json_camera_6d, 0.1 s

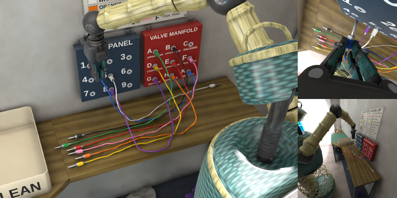R -199 -99 1552, -4 74 67, 87 -31 39, 14. Base. Camera 2007, 1 -77 -64
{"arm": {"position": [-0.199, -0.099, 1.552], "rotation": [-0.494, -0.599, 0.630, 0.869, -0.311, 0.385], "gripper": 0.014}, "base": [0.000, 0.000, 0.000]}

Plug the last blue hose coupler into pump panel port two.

{"arm": {"position": [-0.163, -0.114, 1.557], "rotation": [-0.385, -0.628, 0.677, 0.923, -0.244, 0.298], "gripper": 0.007}, "base": [0.000, 0.000, 0.000]}
